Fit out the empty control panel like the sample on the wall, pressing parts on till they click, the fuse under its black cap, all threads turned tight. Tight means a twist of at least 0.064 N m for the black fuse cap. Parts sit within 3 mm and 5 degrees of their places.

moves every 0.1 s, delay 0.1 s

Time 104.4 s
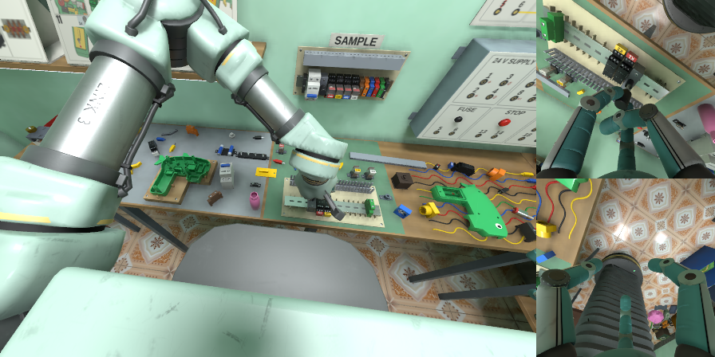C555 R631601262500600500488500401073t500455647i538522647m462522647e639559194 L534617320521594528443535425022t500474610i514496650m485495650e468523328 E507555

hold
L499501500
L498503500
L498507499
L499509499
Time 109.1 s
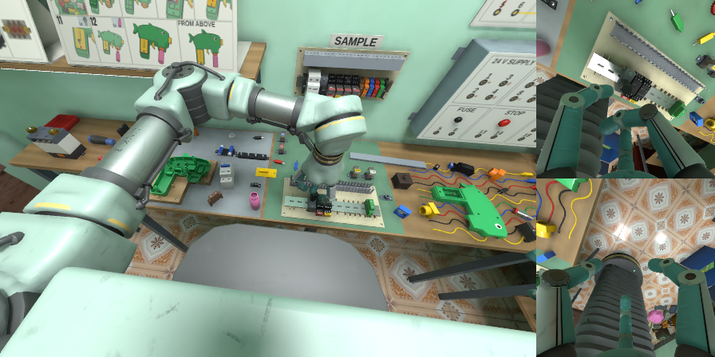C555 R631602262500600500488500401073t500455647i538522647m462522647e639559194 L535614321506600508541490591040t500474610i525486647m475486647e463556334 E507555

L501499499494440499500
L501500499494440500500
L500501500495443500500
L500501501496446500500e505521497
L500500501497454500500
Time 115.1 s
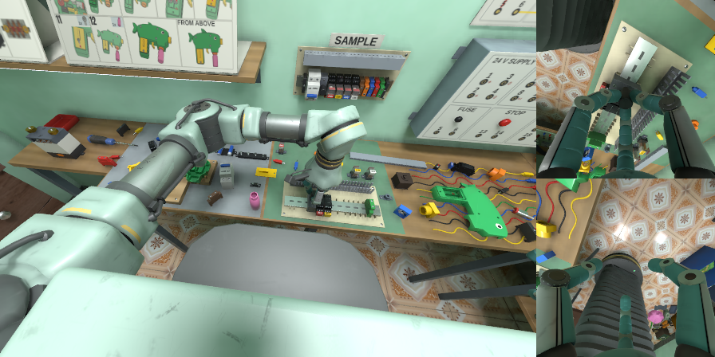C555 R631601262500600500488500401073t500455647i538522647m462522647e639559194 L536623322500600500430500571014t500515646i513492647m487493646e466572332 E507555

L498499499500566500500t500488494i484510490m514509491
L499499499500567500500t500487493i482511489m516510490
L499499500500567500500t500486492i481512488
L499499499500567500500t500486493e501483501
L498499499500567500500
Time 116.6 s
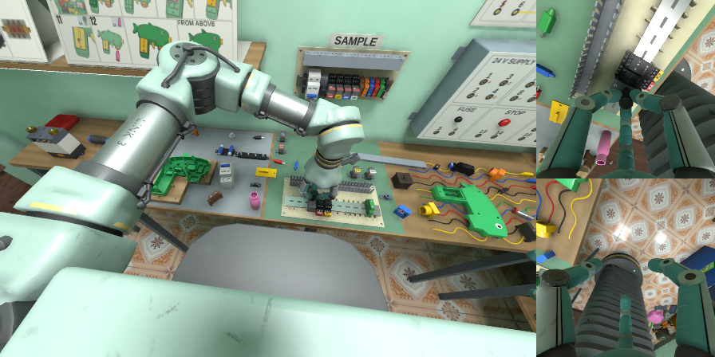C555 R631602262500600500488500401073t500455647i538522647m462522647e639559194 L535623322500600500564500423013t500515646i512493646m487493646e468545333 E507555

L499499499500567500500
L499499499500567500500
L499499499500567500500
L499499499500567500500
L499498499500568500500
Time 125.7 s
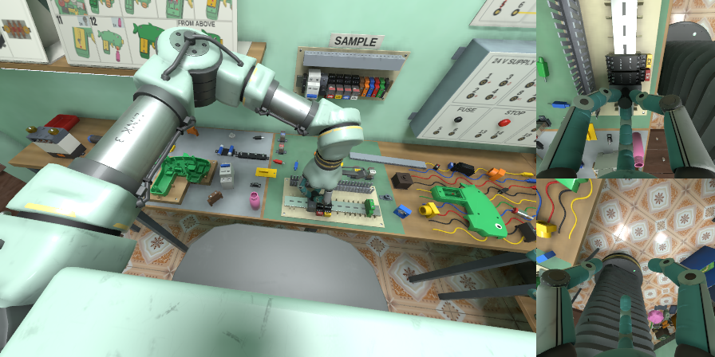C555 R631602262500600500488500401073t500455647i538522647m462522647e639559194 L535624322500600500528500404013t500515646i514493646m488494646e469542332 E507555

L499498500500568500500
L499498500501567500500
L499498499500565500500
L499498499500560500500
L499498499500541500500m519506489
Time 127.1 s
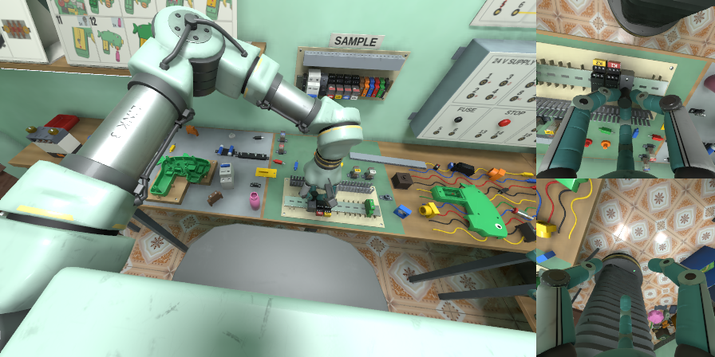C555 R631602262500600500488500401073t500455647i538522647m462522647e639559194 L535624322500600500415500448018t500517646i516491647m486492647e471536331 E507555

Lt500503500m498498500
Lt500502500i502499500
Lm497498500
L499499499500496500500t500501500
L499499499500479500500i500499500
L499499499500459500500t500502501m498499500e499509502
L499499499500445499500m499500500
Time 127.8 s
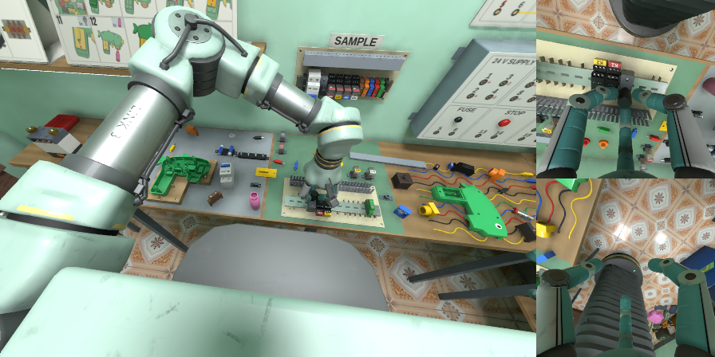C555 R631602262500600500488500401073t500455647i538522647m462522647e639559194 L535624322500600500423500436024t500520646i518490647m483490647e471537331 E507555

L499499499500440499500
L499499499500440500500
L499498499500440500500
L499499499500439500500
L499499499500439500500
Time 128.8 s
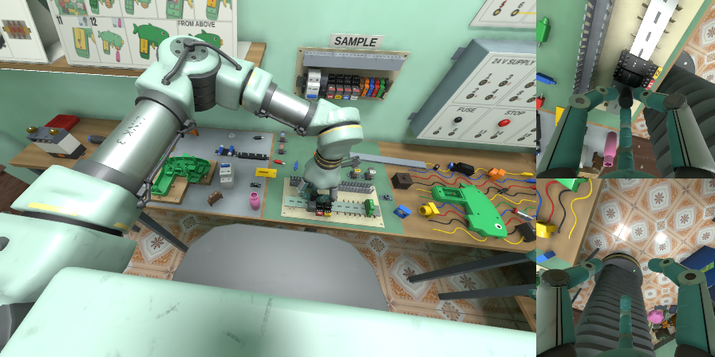C555 R631602262500600500488500401073t500455647i538522647m462522647e639559194 L535624322500600500583500445026t500521647i518490647m482490647e468547333 E507555

L499499499500443500500
L499499499501461500500
L499499499501480500500
hold
hold
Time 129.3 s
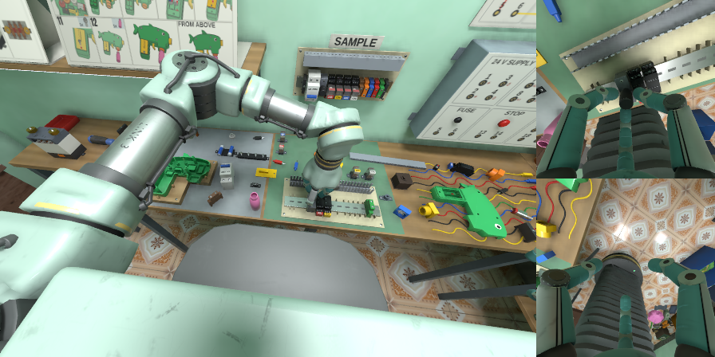C555 R631602262500600500488500401073t500455647i538522647m462522647e639559194 L536625322500600500600500505026t500521647i518490647m482490647e468550333 E507555

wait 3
Lt500494500i495503500m504502500
hold
Lt500494500m504502500
Lt500494500i495503500m504503500
Lt500500499i499500499m504503500
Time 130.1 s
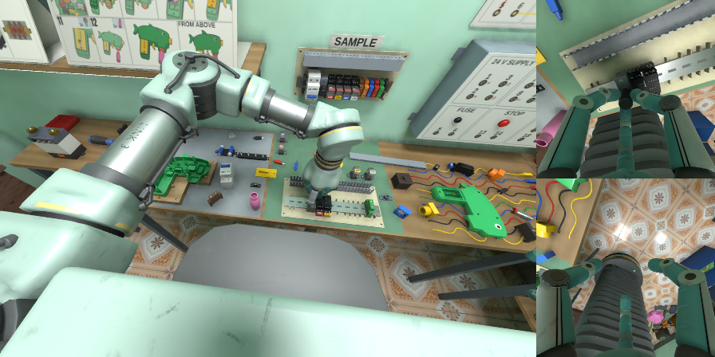C555 R631602262500600500488500401073t500455647i538522647m462522647e639559194 L536625322500600501600500505017t500516647i514492647m485491647e468549333 E507555

Lt500495498i494503497m505503498
Lt500490494i487508492m512507493
Lt500487494i485509491m513507491
L499498500500513500500
L499498499500535500500t500489495
L499498499500549500500i487508493
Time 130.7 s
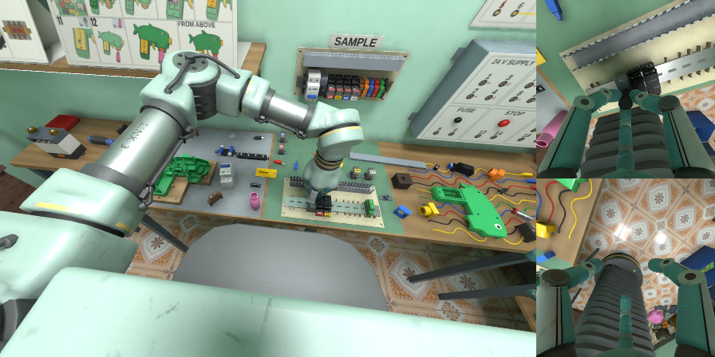C555 R631602262500600500488500401073t500455647i538522647m462522647e639559194 L535625322500600500600500497014t500514646i513492646m487492646e468548333 E507555

L499498499500547500500
L498498499500539500500t500488494i485509491m515508491
L498498499500535500500t500490495i487508493m513507493
L499498499500534500500
L499498499500534500500
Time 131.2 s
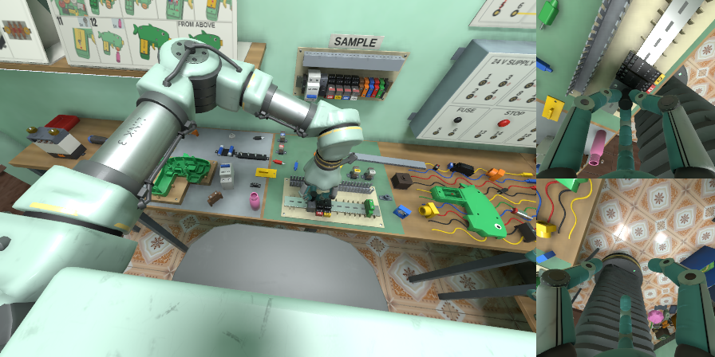C555 R631602262500600500488500401073t500455647i538522647m462522647e639559194 L535625322500600500577500436014t500514646i513492646m487492646e469544333 E507555

L499498499500533500500
L498498500500533500500
L498498500500533500500
L498498500500533500500
L499498499500533500500t500488494i485509491m515508491
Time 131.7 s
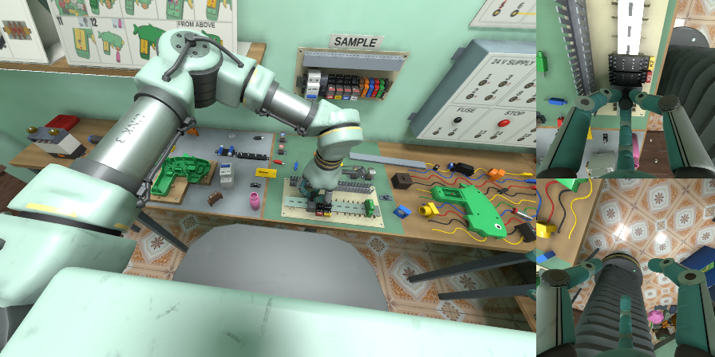C555 R631602262500600500488500401073t500455647i538522647m462522647e639559194 L535625322500600500534500406014t500514646i513493646m486492646e470542332 E507555

L499498499500534500500t500486493i484510490m517509490
L499498500500534500500t500485492i482511489m519510489
L499498500500534500500
L499498500500533499500
L499498500500533499500
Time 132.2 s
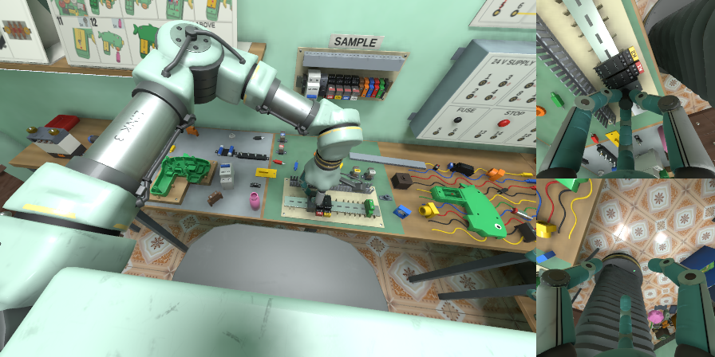C555 R631602262500600500488500401073t500455647i538522647m462522647e639559194 L535625322500600500482500402013t500514646i513493646m487493646e470539332 E507555

L498498500501533500500
L499498500501533500500
L499498500501533500500
L499498500500534500500
L499498500500534500500e502500499
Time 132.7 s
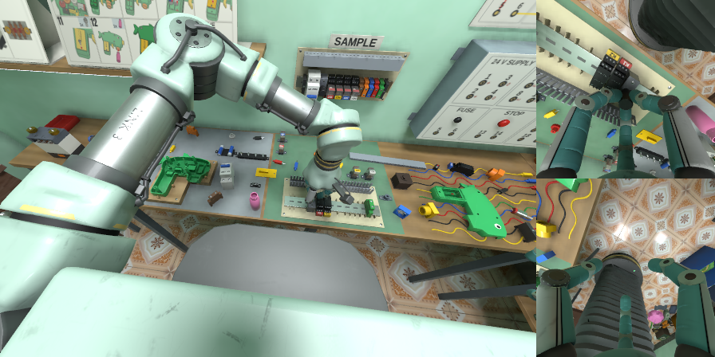C555 R631602262500600500488500401073t500455647i538522647m462522647e639559194 L535625322500600500440500420013t500514646i513493646m487493646e471538331 E507555

L499498500500534500500
L499498500501532500500
L499498500501531500500
L499498500501525500500
hold
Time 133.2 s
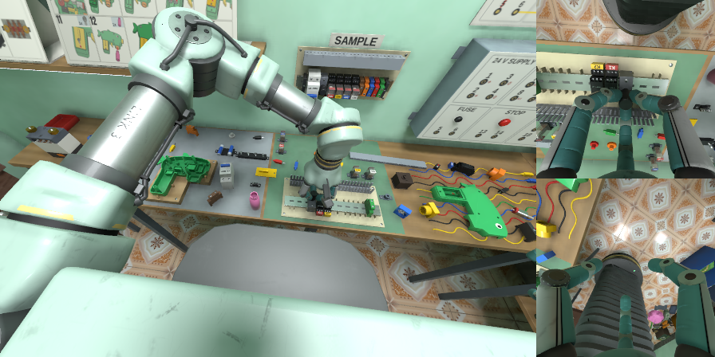C555 R631601262500600500488500401073t500455647i538522647m462522647e639559194 L535624322500600500407500464013t500514646i513493646m487492646e472536331 E507555

L499498500500505500500
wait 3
Lt500492496i490505495m510505495
Lt500501500i499500500m501500500
Lt500502500i501499500m499499500
Lt500502500i502499500m498499500
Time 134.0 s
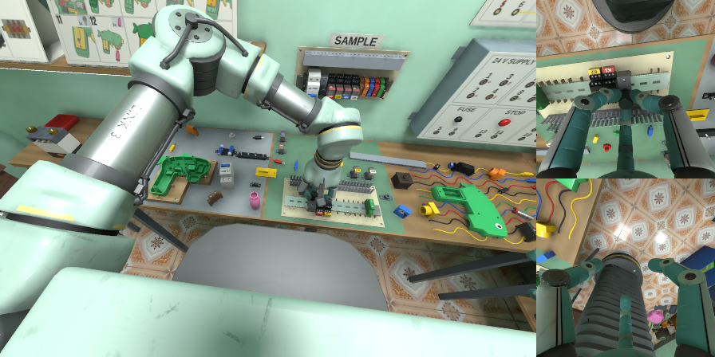C555 R631601262500600500488500401073t500455647i538522647m462522647e639559194 L535624322500600500404500472016t500516647i514492647m486492647e472536331 E507555

Lt500503499i503499499m497498499
Lt500503500i503499500m497498500
Li502499500m498499500
L499499499t500502500i502499500
L499499499500489500500i501499500m499500500
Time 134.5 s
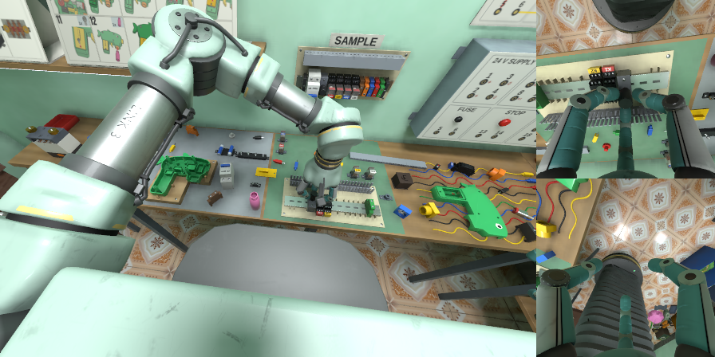C555 R631601262500600500488500401073t500455647i538522647m462522647e639559194 L535624322500600500404500472023t500520647i517491647m483490646e472535330 E507555

L499499499500468500500t500501500
L499499499500450500500i500499500m499499500
L499499499500441499500
L499499499500439499500
L499499499500439499500
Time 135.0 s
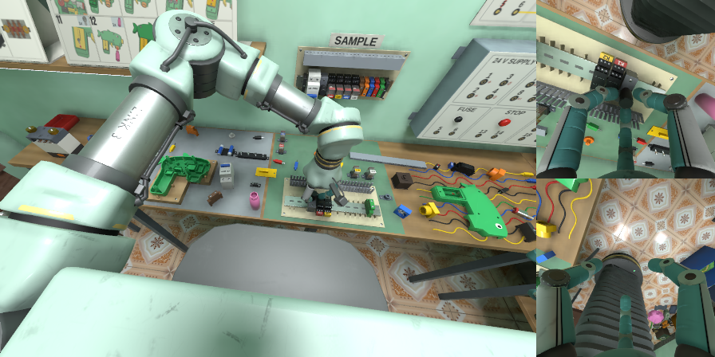C555 R631601262500600500488500401073t500455647i538522647m462522647e639559194 L535624323501600500444501417025t500521647i518490647m482489646e471538331 E507555

L499499499500439500500
L499499499500439500500
L499498499500438500500e497513503
L499499499500438500500
L498499499500439500500
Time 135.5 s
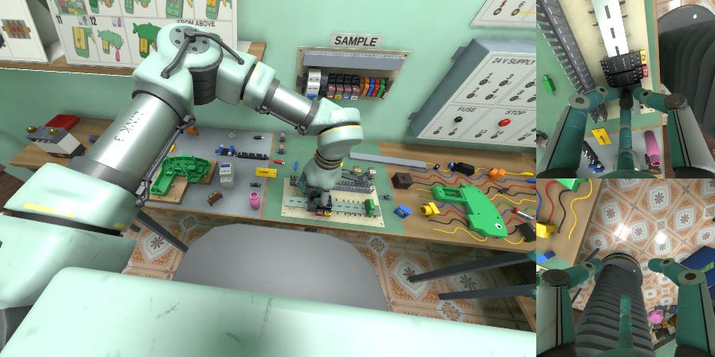C555 R631602262500600500488500401073t500455647i538522647m462522647e639559194 L535624322500600500536500407026t500521647i518490647m482489646e469542332 E507555

L499499499500439500500
L499498499500439499500
L499498499500439499500
L498499499500439500500
L499499499500439500500
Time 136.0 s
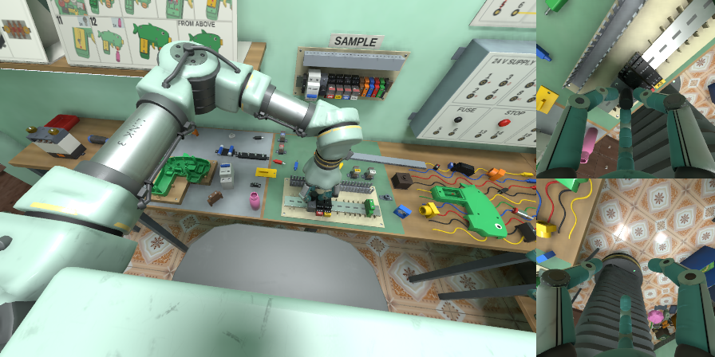C555 R631602262500600500488500401073t500455647i538522647m462522647e639559194 L535624322501600500594499466026t500521647i518490647m482489646e468546333 E507555

L499499499500438500500
L499499499500438500500
L499499499500438500500
L499499499500439500500
L499499499500439500500e500519500
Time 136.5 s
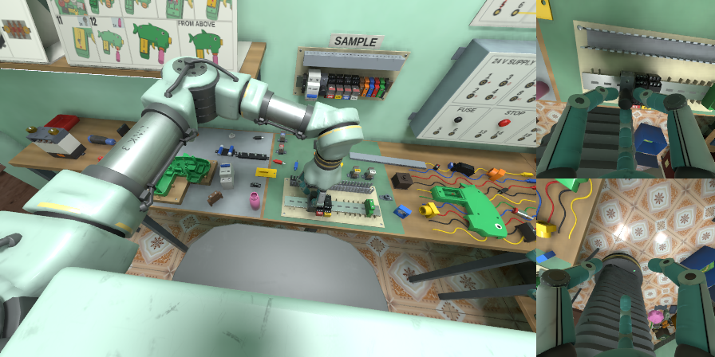C555 R631602262500600500488500401073t500455647i538522647m462522647e639559194 L535624322500600500576500565026t500521647i518490647m482489646e467553334 E507555

L499499499500439500500
L499499499500450500500
L499498499500470500500
hold
hold
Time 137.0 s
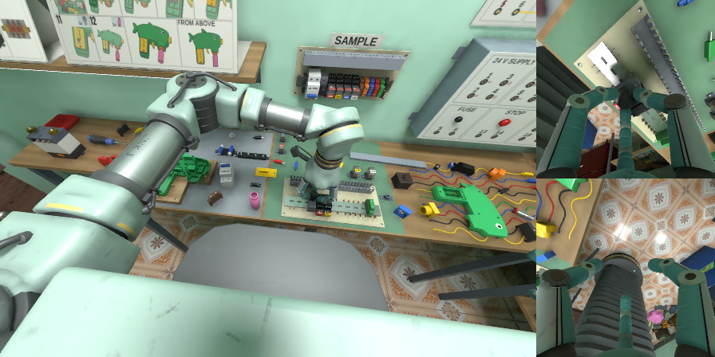C555 R631601262500600500488500401073t500455647i538522647m462522647e639559194 L535624322500600500522500598026t500521647i518490647m482489646e466558334 E507555

L499499499
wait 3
L499499499
hold
hold
Lt500495500i496502500m503502500
L499499499
Lt500495500i496502500m503502500
Lt500495500i496503500m504502500
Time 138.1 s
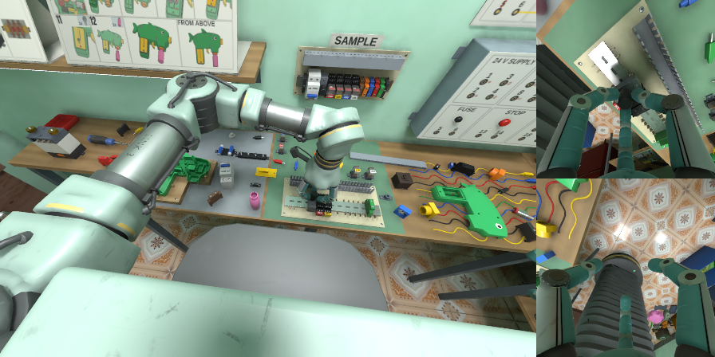C555 R631601262500600500488500401073t500455647i538522647m462522647e639559194 L535624322500600500522500598020t500517647i516491647m484490646e466558334 E507555

Lt500495500i496503500m504502500
Lt500499500i499501500m500501500
Lt500494496i492505495m507504496
Lt500488493i485509490m514508491
Lt500484491i481511487m519511488
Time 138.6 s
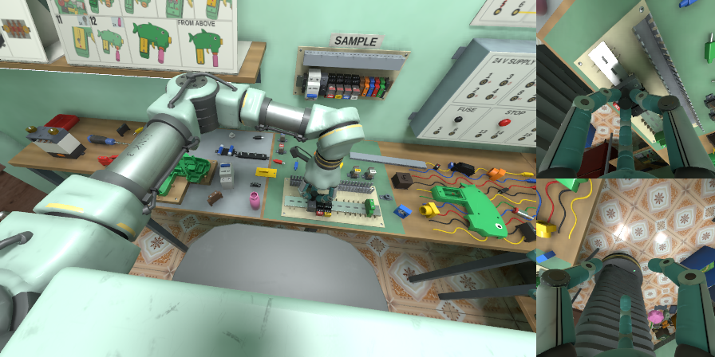C555 R631601262500600500488500401073t500455647i538522647m462522647e639559194 L535624322500600500522500598014t500515646i513492646m486492646e466559334 E507555

Lt500485492m518510489
L499498499500506500500i482511489m517510490
L499498499500517500500
L499498499500527500500
L499498499500533500500
L499498499500534500500
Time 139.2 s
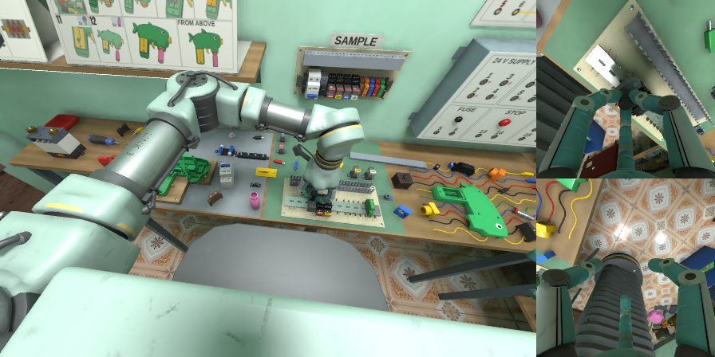C555 R631601262500600500488500401073t500455647i538522647m462522647e639559194 L535625322500600500538500592013t500514646i512492646m487492646e466557334 E507555

L499499499500534499500
L499499499500533499500
L498498499500533500500
L498498499501533500500
L499499499500533500500
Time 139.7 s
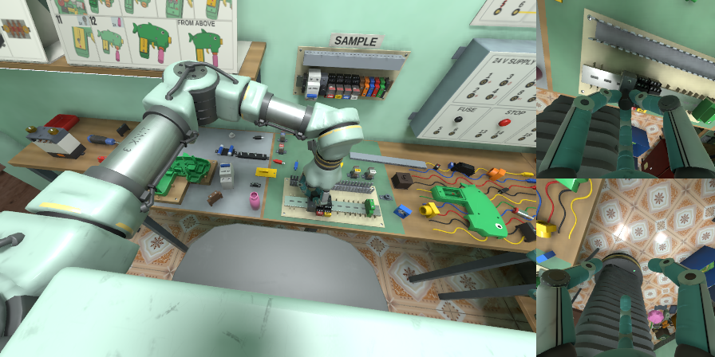C555 R631601262500600500488500401073t500455647i538522647m462522647e639559194 L535625322500600500579500561013t500514646i512492646m486492646e467553334 E507555

L499499499500533500500
L499498499500533500500
L499498499500534500500
L499499499500534500500i483512489
L499499499500534500500
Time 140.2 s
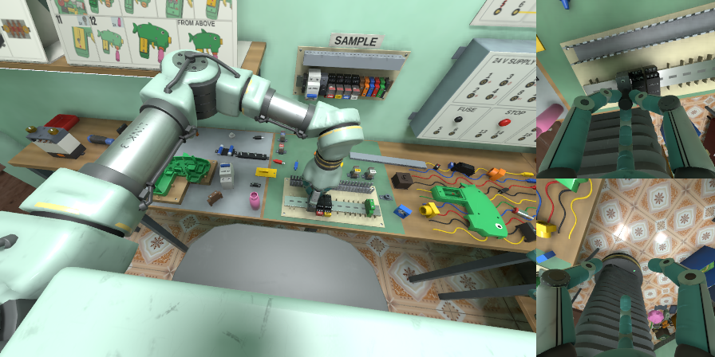C555 R631601262500600500488500401073t500455647i538522647m462522647e639559194 L535625322500600500600500508013t500514646i512492646m487492646e468548333 E507555

L499499499500533499500
L499499499500533499500
L498499499500533500500
L498499499501533500500
L499499499500533500500
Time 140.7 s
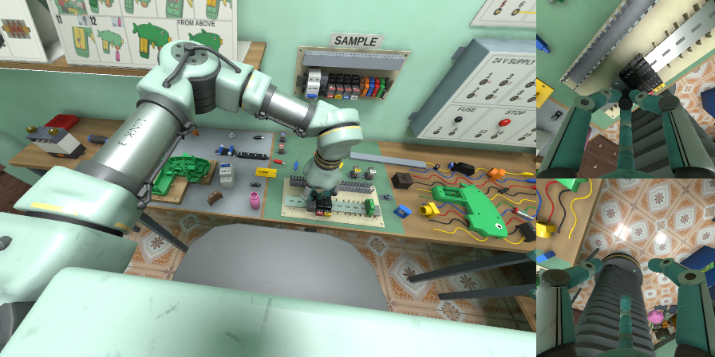C555 R631601262500600500488500401073t500455647i538522647m462522647e639559194 L535625322500600500590500457013t500514646i512492646m487492646e469545333 E507555

L499499499500534500500
L499499499500534500500
L499499499500534500500
L499499499500533500500
L499499500500533500500
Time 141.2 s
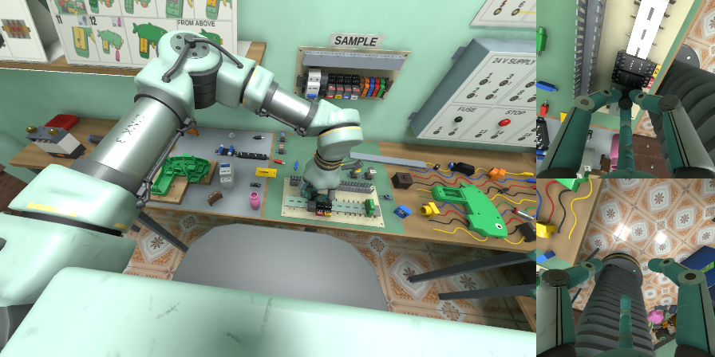C555 R631601262500600500488500401073t500455647i538522647m462522647e639559194 L536625322500600500560500420013t500514646i512492646m487492646e469543332 E507555

L499499500500533500500e503498499
L499499500500533500500
L499499499501533500500i484513489m518509490
L498499499501533500500
L498499499500534500500
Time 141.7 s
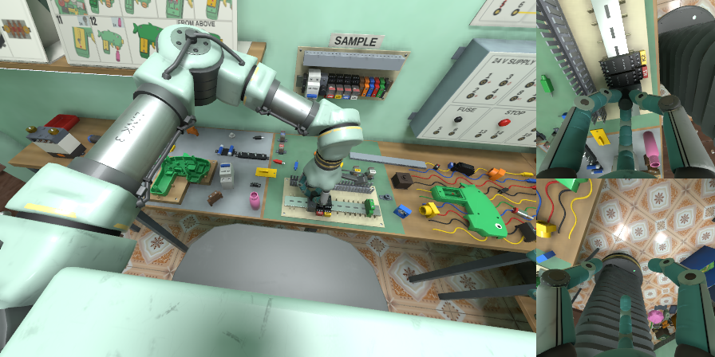C555 R631602262500600500488500401073t500455647i538522647m462522647e639559194 L536625322500600500508500400013t500514646i513493646m487492646e470540332 E507555

L499499500500534500500
L499499500500534500500
L499499499500533500500
L499499499500533500500
L499499499500533500500
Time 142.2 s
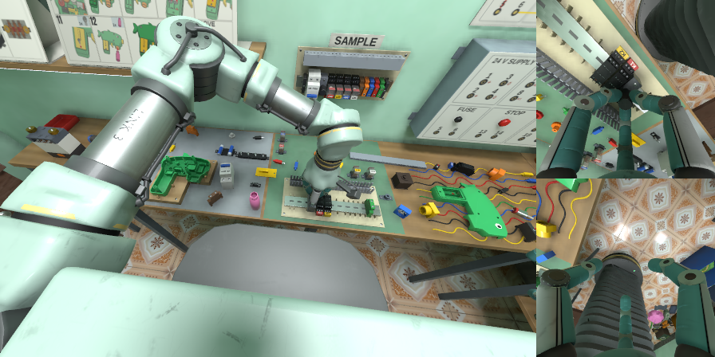C555 R631602262500600500488500401073t500455647i538522647m462522647e639559194 L535625322500600500457500410013t500514646i513493646m487492646e471538331 E507555

L499499499500534500500
L499499499500534500500
L499499499500534500500
L499499500500532500500
L499499500500530500500
